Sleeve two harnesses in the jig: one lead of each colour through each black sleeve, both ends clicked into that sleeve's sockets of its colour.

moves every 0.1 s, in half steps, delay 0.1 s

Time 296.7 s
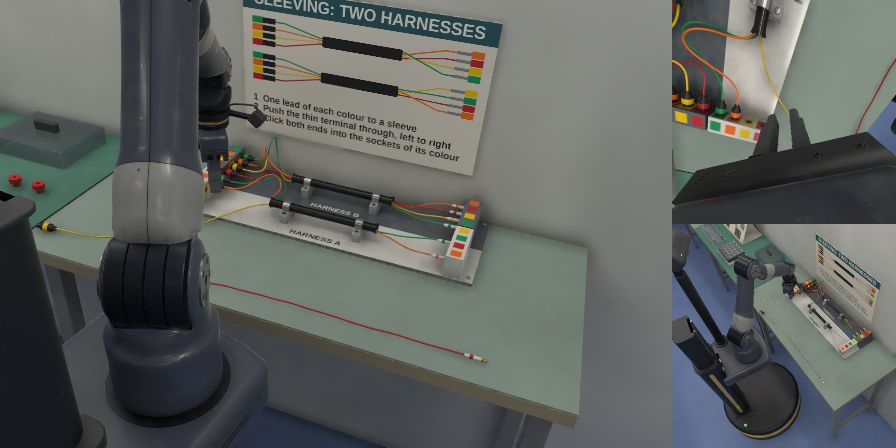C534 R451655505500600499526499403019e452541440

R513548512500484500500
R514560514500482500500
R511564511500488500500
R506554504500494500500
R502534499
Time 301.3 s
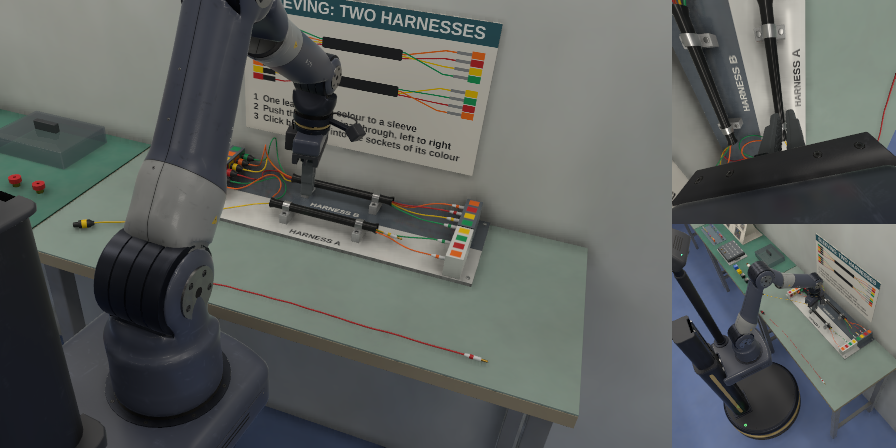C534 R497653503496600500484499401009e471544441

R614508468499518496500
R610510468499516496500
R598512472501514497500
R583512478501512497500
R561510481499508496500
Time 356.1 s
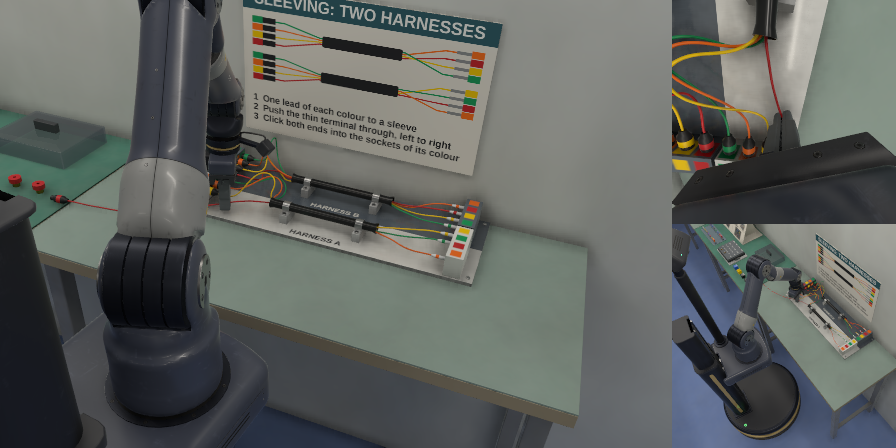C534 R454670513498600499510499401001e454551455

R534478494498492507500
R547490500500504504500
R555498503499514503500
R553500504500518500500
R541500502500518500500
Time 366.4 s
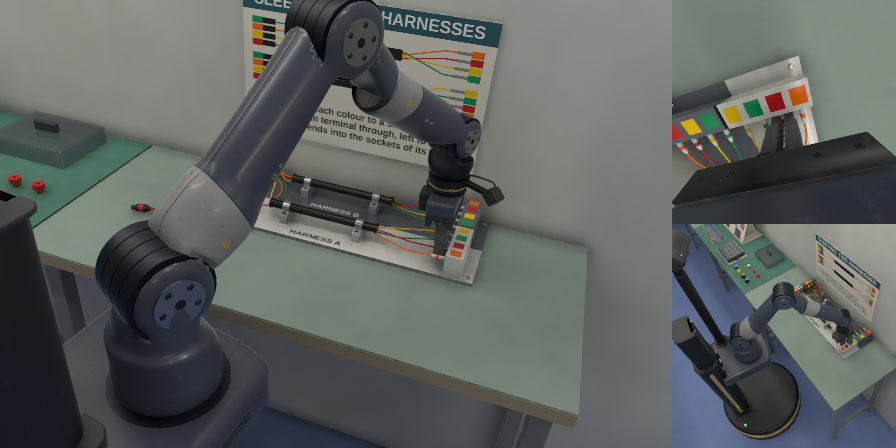C534 R556668481504600498465499406005e503557438

R497500499500500500506
hold
hold
R497496499
R497488499
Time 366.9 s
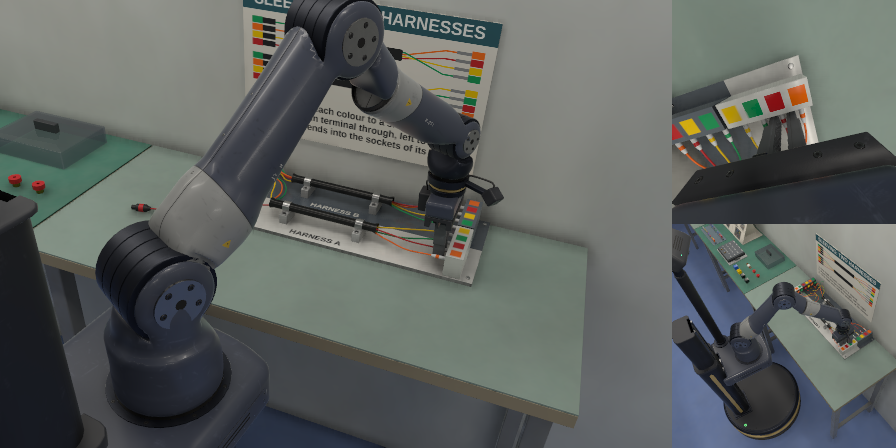C534 R556668481504600497465499406011e502557439

R496478500500502500500
R482464503500510500500
R464454507503520501514
R438448512503534501500
R417454518502546499500
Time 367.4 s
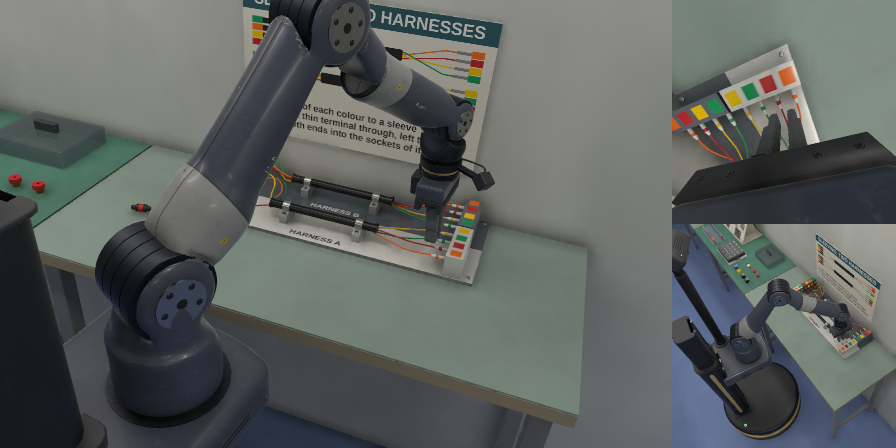C534 R550660482504600498455500411018e498553437

R396464524502558499500
R385478524503566501500
R378490526503570503500
R379498526504570500500
R379502526503570501500
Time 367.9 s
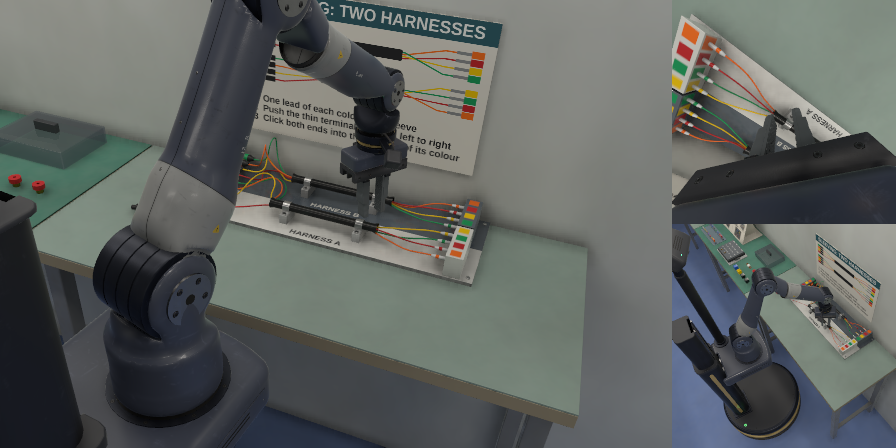C534 R521653489503600498413502450025e481543435

R376502527503572503500
R378502528503572503500
R378502526503572501500
R376502527503572501500
R376502527503572503500
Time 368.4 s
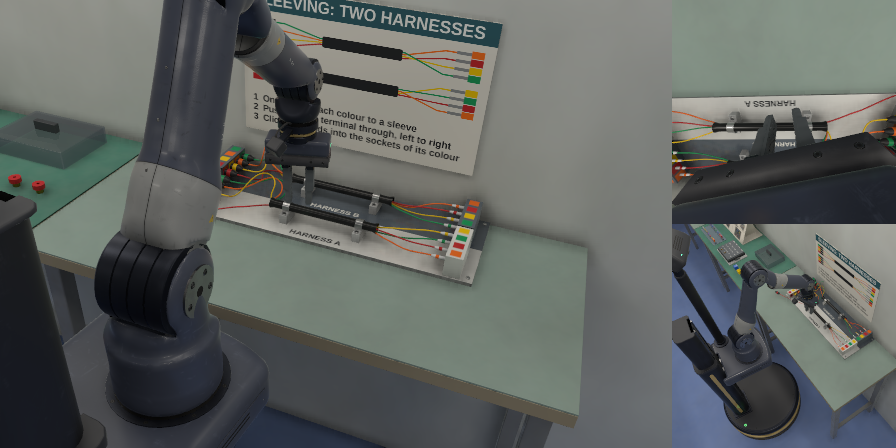C534 R487654496503600498401503515025e467540435

R376504527503572503500
R378502528503572501500
R378502528503572501500
R380502528501570504500
R380502528501570504500
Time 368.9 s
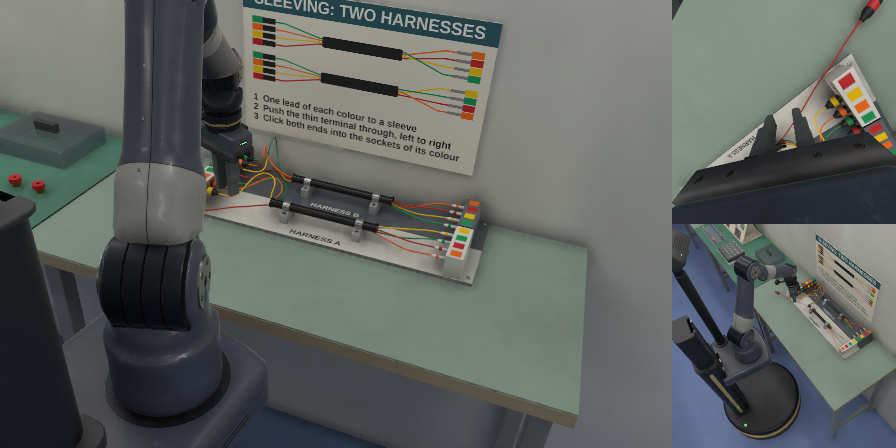C534 R454654503503600498433503574025e454541439

R380504528501568504500
R384508526503566503500
R392510525501562502500
R410510521501554502500
R427512516501544502500
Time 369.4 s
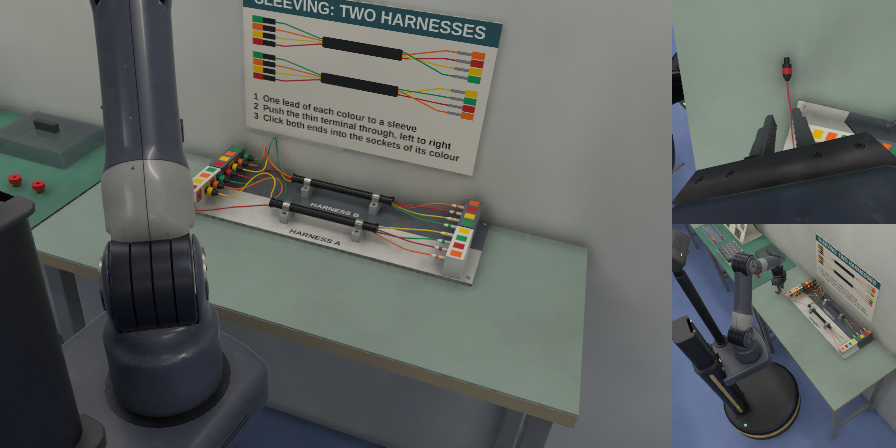C534 R423656511501600498487502599025e441545446

R448510511501530502500
R468506506501518502500
R488500502501510502500
hold
hold
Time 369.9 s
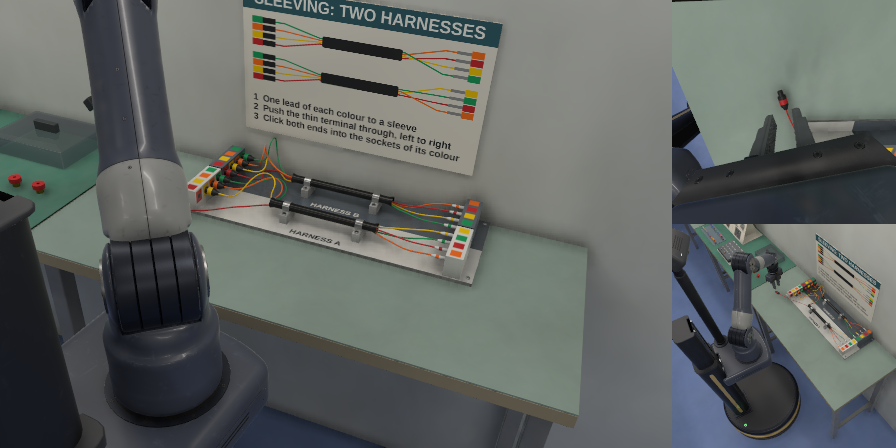C534 R413658513500600499508501600025e435549449

hold
R501510497503498501500
R501524497503496501500
R499542498501496502500
R499550498
R501550497500498500500
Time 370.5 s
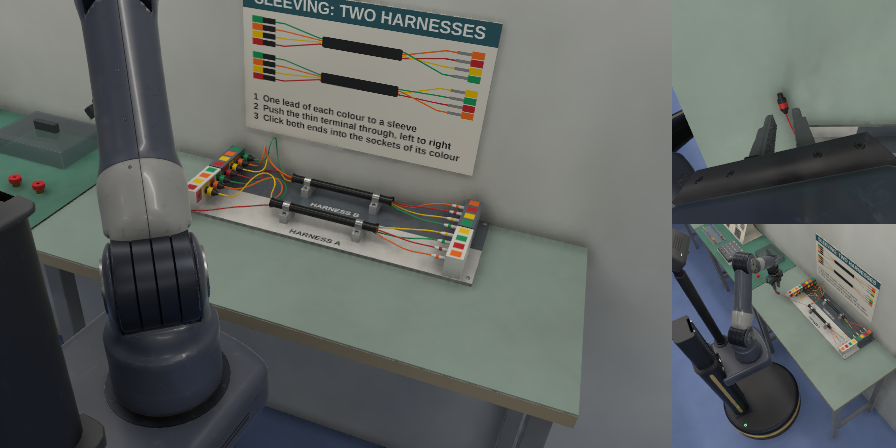C534 R413664513499600499506501600025e434551451

R501542497
R501528497
R502514499
R502506499
hold
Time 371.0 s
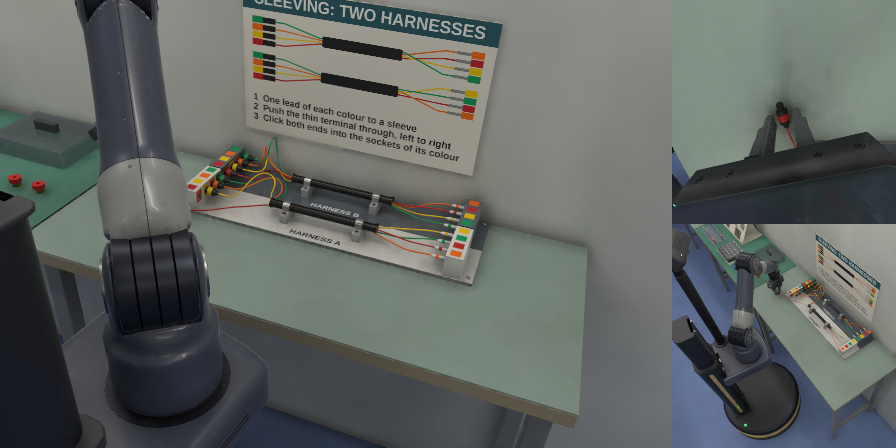C534 R413674513500600499505501600025e433555456

hold
R499498498500500500475
hold
hold
hold
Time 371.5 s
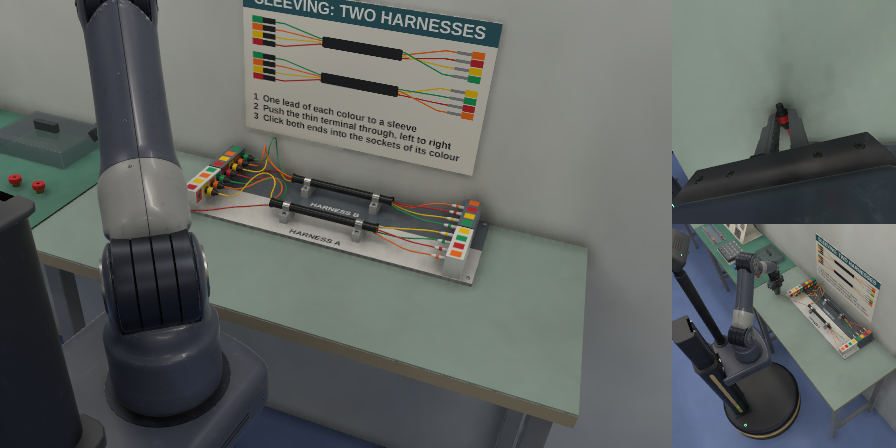C534 R413674513500600499505501600015e433555456

hold
hold
R501488497500496500500
R501474497500490500500
R507456495502480499500
R517442487504470499500
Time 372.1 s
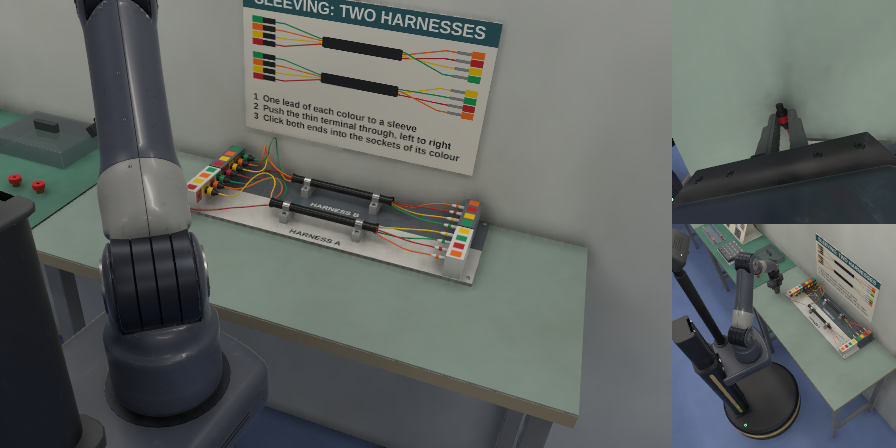C534 R413670513500600499500501600015e433554455

R538438469509464497500
R556446456514462493500
R574460451519468489500
R584478456523482487500
R585492477528504490500
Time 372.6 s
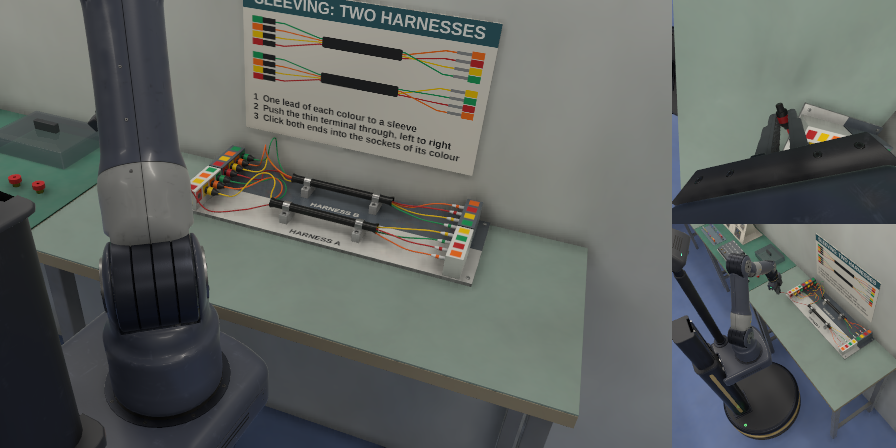C534 R427657503504599513469489595015e440541439

R577504499532526494500
R567512520537544501500
R559518532537554508500
R546524536533554513500
R533530537527550516500
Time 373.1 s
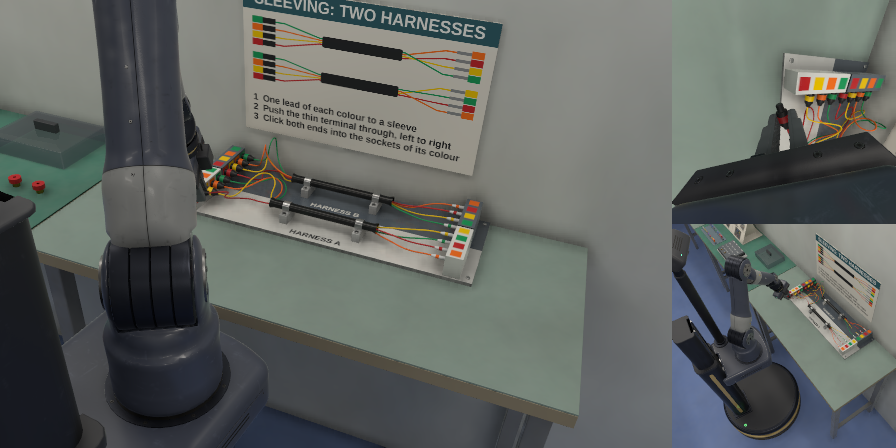C534 R445660506514591539501460592015e446538433

R517530530518538515500
R506526523511526511500
R501518515507516506500
R500510506503508503500
R501504502
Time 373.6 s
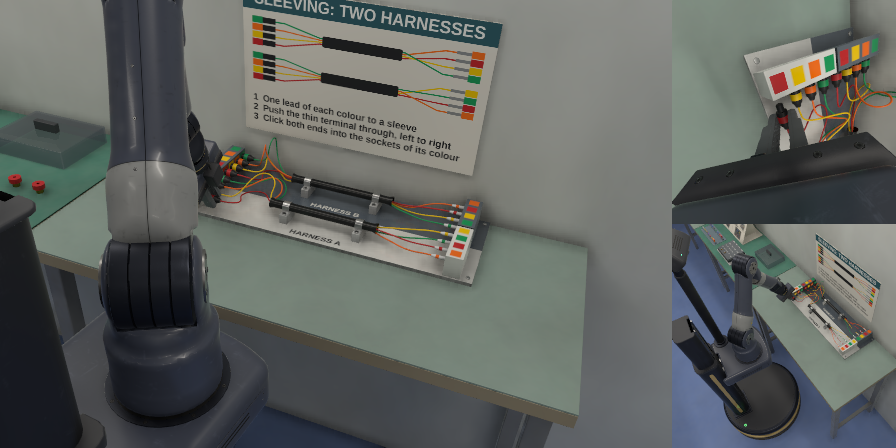C534 R448667513517587546529451582015e446543442

hold
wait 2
R499498498
R496498501501502502500
R493498503
R492498501
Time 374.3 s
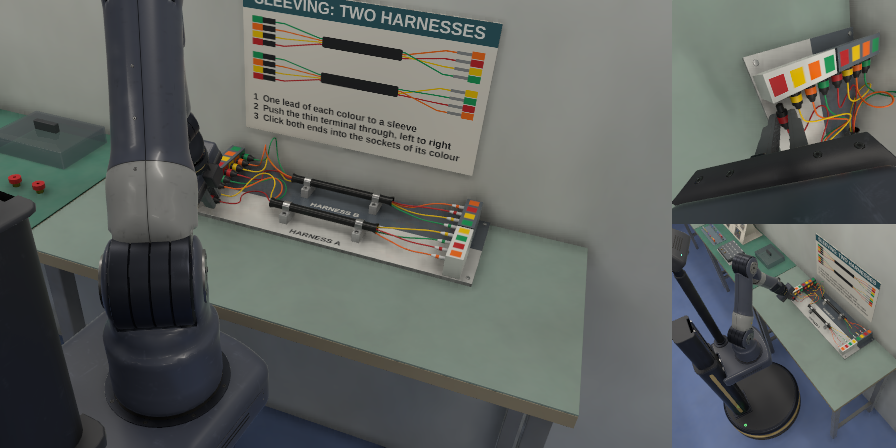C534 R448667514517587546530451582015e445543443

R490496502
R491498503
R491498503
R490498502
R489498504
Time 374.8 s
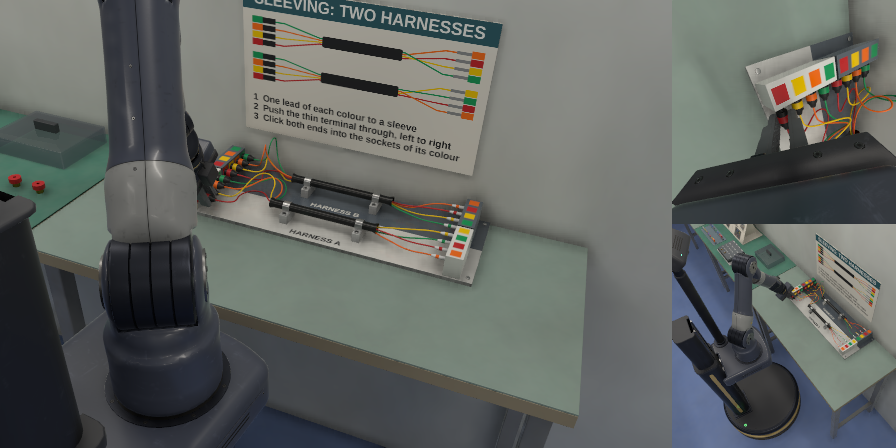C534 R446667514517587546530451582015e444544443

R487498505
R485498506
R481498507
R479498508
R481498507
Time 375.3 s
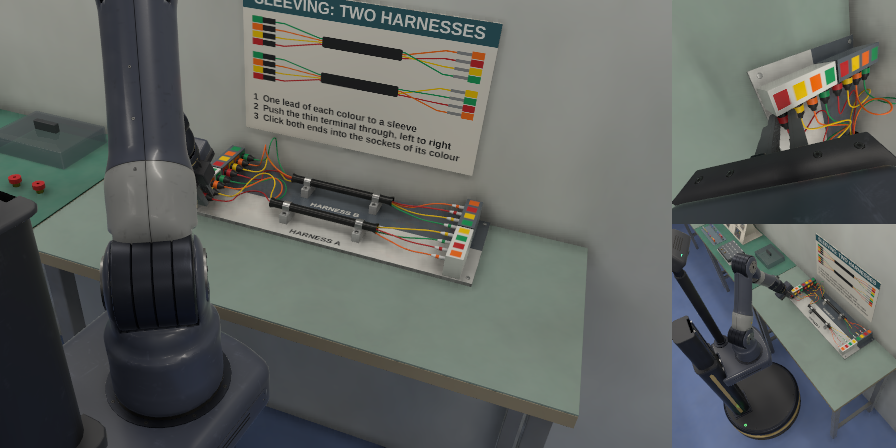C534 R444667515518587546530451582015e443544444

R478498508
R500500500501498502500
R500498500
hold
R496498500
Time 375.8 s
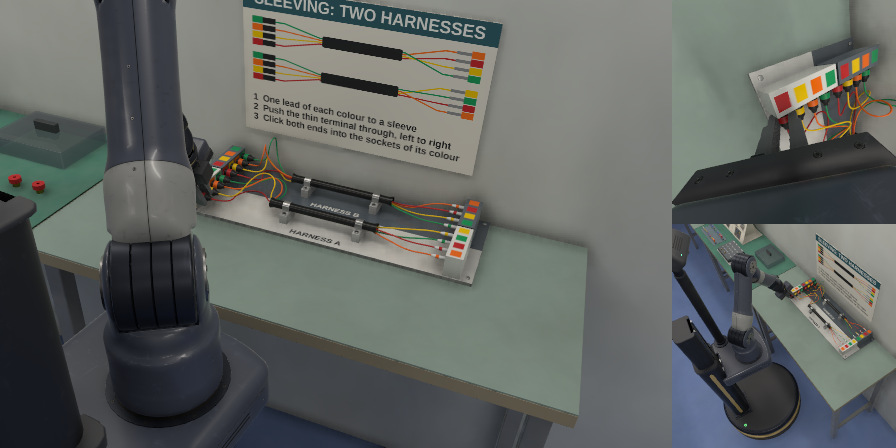C534 R444667515518587546530451582015e443544444

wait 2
R497498499
R501498497500500500510
R501500497500500500504
R501498497
R500492496
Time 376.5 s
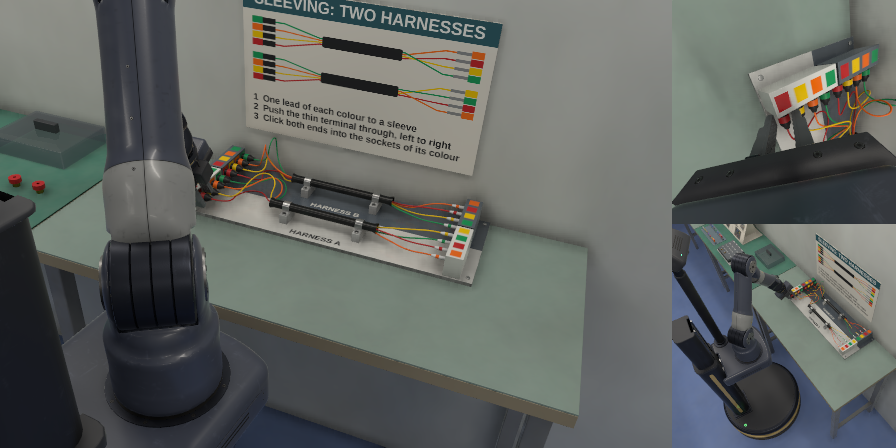C534 R444667515518587545530451582022e443544444

R500484489
R497470482
R495456474
R490438461
R488426451498500501522
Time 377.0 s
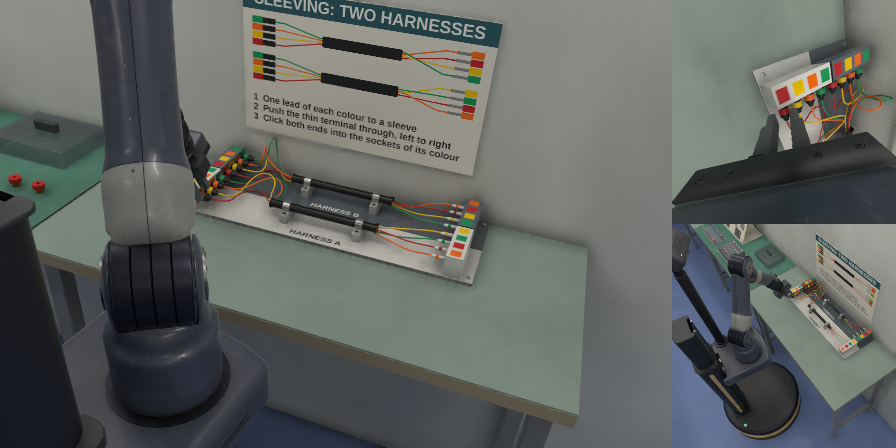C534 R443661512518587545530451582019e443540437

R490422438493500503500
R489420425485500506540
R491426414476500509540
R496430408468500512540
R498436403463500514540
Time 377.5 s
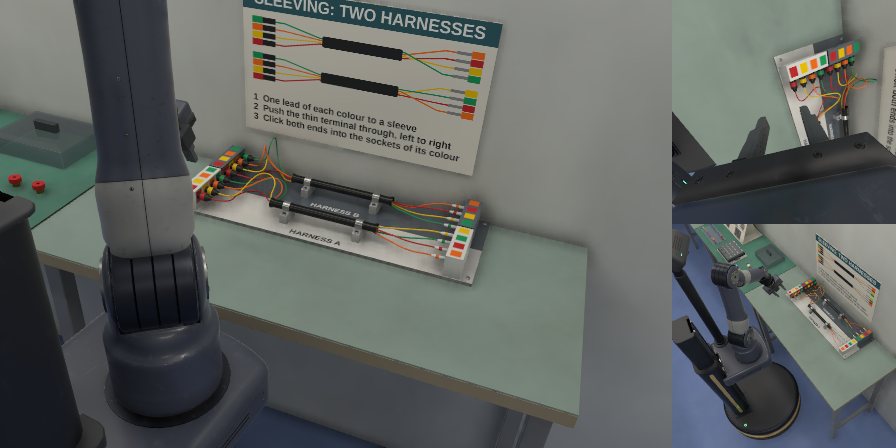C534 R440640494515592536532461586051e449531410

R499446404461500515540
R500456415464500513540
R502464431470500511532
R502476454478500508500
R502484471485502506500
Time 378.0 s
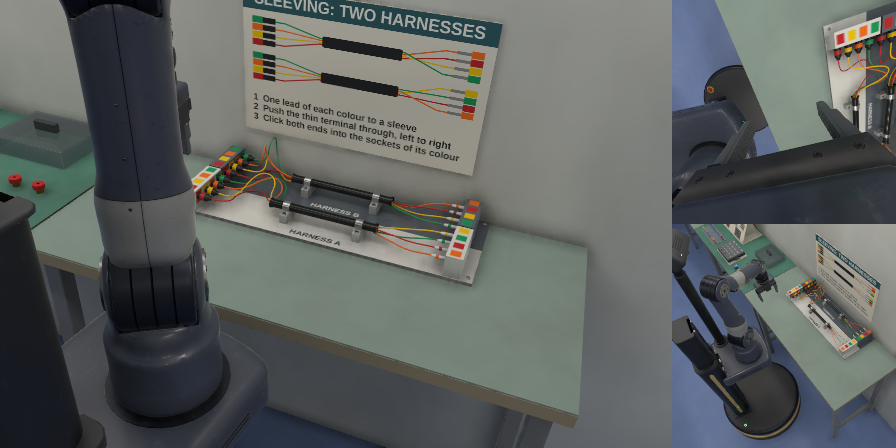C534 R439626470503600506534493594096e454530392

R503492486
R502498495
hold
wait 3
R503500501
hold
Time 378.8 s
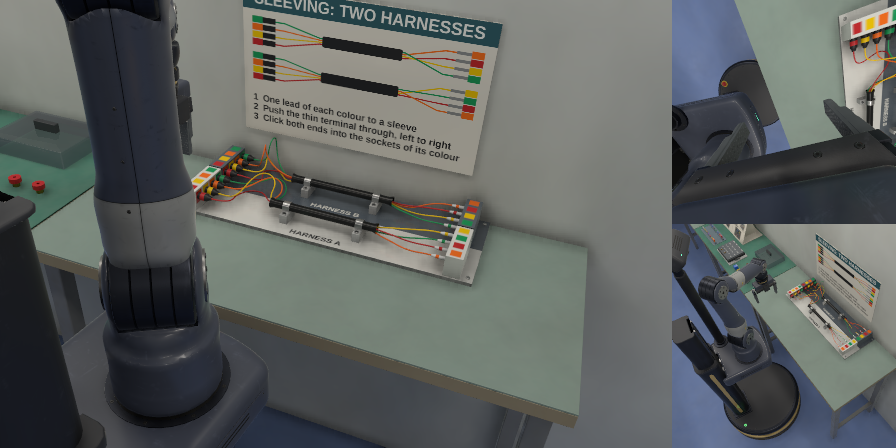C534 R439624466500600499535500594110e454530391

R503500501
hold
hold
R506506511500500500460
R509514524500500500460
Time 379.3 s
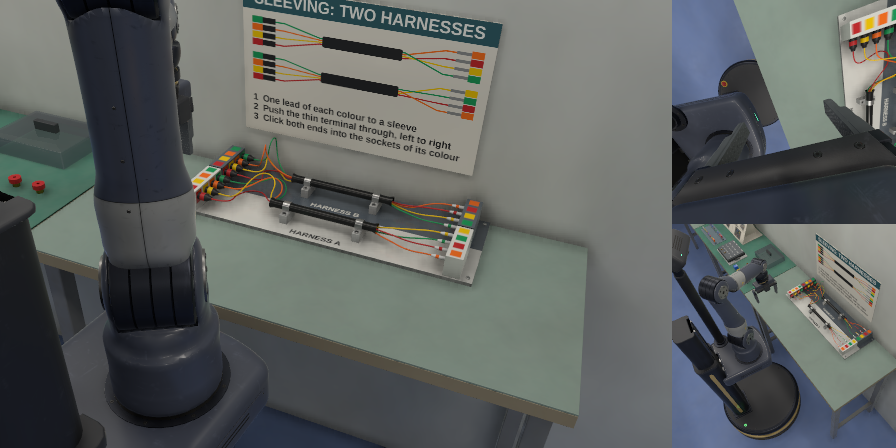C534 R439624467500600499535500594110e454530391

R513524546500500500460
R518536566500500500460
R523546585500500500460
R525552595500498500460
R526554599500498500460
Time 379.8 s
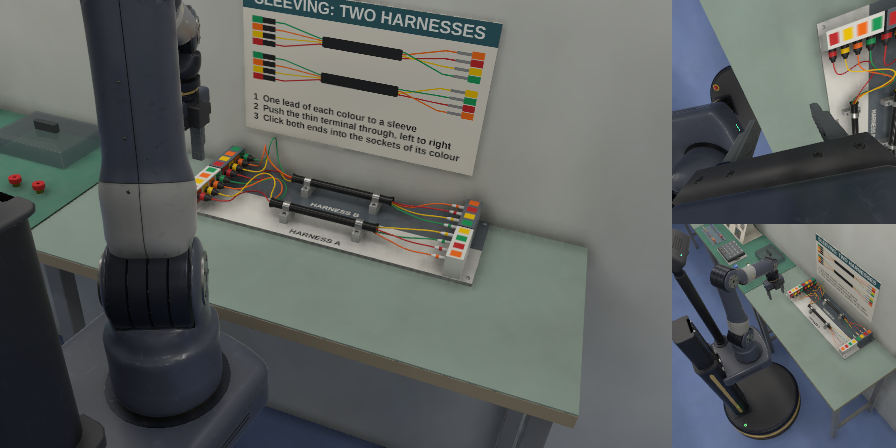C534 R444634484500600499535501594069e452531409

R526552599502500499460
R525550597502500499460
R524546587502500499465
R521540573
R518532560
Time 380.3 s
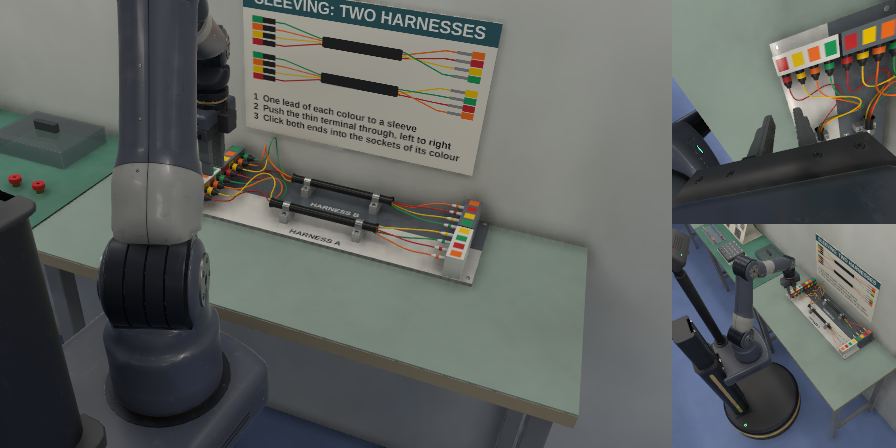C534 R450648510500600498535501594024e452540438

R511520541
R507512525
R504504511
R503500501500498500500
hold
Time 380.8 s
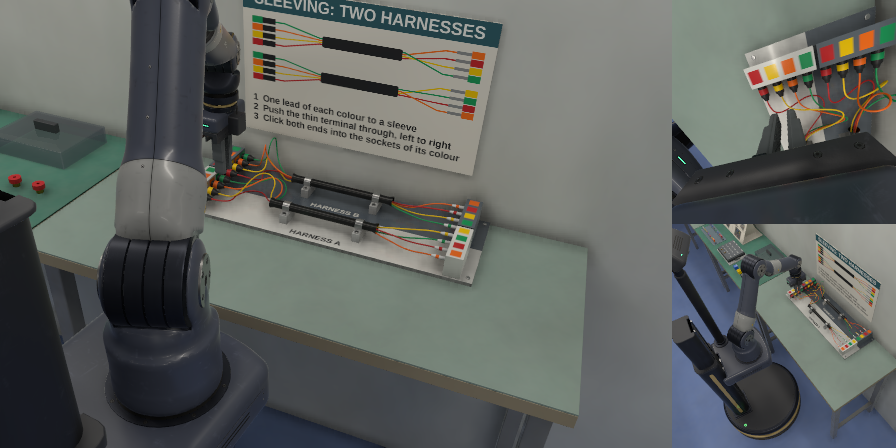C534 R453652519500600499535501594012e453546448

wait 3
R499498498
R499498496
hold
R501498497
hold
hold
R501506497506500498500
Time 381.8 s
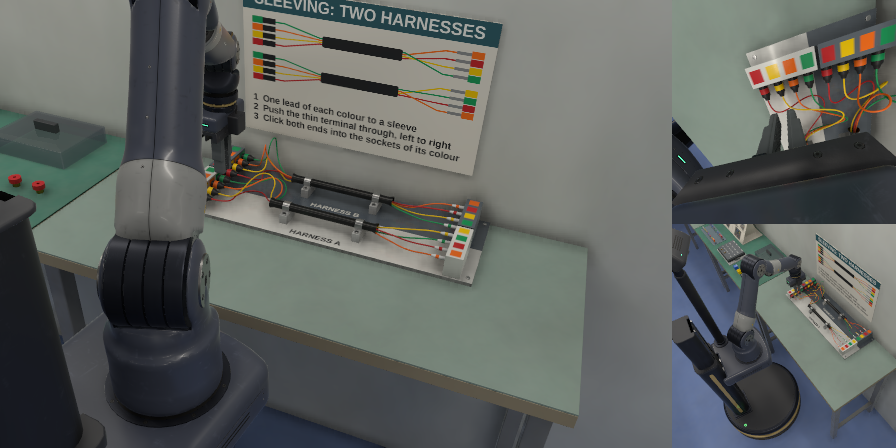C534 R452652518500600499534501594012e453546448

R501516497513500495500
R499532496521502492500
R499544496529502491500
R499544498527500492500
R502540499521500492500
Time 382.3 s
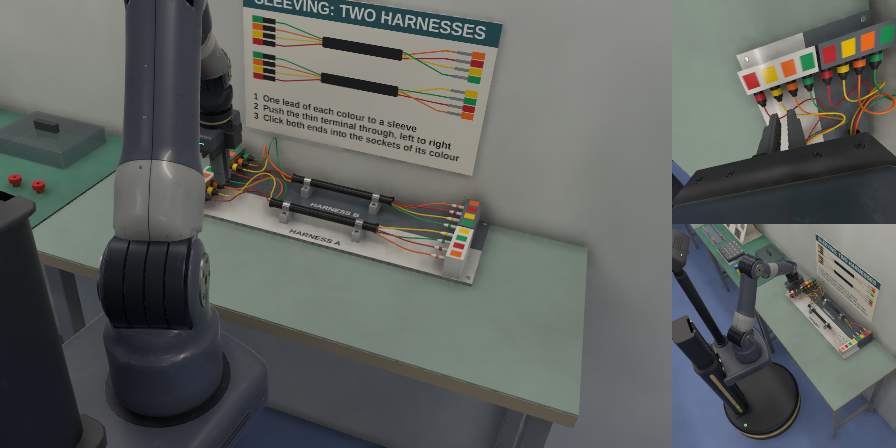C534 R452659518506599513534486593012e451545446

R501532502511500496500
R501526502506500498500
R503516501
R503510501
hold
